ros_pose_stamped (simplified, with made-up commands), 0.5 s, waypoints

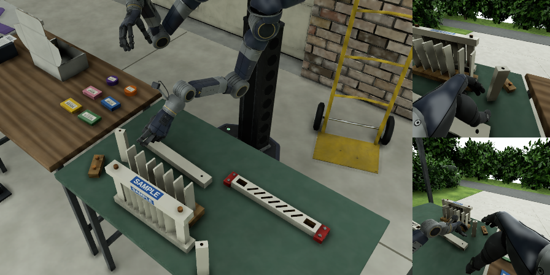R 478 -57 322, 0 60 -80, 88 37 28, 96, tips 15 -12 123, 21 106 124, 4 106 125, -13 107 122, -28 104 102. L 625 165 77, 49 -47 -73, -68 -73 1, 42, tips 15 -19 124, 24 -75 126, 7 -76 125, -10 -40 66, -21 -39 59. Base. Camera 1039 1205 1109, -41 -60 -69, -82 58 -2
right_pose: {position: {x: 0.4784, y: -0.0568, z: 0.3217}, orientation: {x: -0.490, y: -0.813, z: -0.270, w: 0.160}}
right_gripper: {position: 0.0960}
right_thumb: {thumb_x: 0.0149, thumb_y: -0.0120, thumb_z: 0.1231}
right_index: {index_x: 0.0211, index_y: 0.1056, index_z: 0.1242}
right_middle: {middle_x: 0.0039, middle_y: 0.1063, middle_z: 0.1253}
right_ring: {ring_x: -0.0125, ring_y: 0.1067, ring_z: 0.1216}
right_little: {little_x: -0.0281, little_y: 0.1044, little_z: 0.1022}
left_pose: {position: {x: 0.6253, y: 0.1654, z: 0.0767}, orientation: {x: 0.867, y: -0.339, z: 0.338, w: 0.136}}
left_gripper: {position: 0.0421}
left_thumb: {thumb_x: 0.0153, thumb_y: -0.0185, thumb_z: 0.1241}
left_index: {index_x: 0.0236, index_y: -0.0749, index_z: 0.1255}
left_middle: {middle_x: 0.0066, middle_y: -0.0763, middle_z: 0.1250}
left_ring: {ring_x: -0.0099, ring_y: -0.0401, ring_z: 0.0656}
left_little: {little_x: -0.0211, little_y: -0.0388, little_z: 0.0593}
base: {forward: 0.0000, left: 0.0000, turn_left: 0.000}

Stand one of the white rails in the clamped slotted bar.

right_pose: {position: {x: 0.4784, y: -0.0565, z: 0.3217}, orientation: {x: -0.490, y: -0.813, z: -0.270, w: 0.160}}
left_pose: {position: {x: 0.6716, y: 0.1861, z: 0.0436}, orientation: {x: 0.848, y: -0.390, z: 0.327, w: 0.150}}
left_gripper: {position: 0.0454}
left_thumb: {thumb_x: 0.0153, thumb_y: -0.0165, thumb_z: 0.1241}
left_index: {index_x: 0.0236, index_y: -0.0769, index_z: 0.1255}
left_middle: {middle_x: 0.0066, middle_y: -0.0773, middle_z: 0.1250}
left_ring: {ring_x: -0.0099, ring_y: -0.0409, ring_z: 0.0660}
left_little: {little_x: -0.0210, little_y: -0.0395, little_z: 0.0597}
base: {forward: 0.0003, left: -0.0005, turn_left: 0.000}
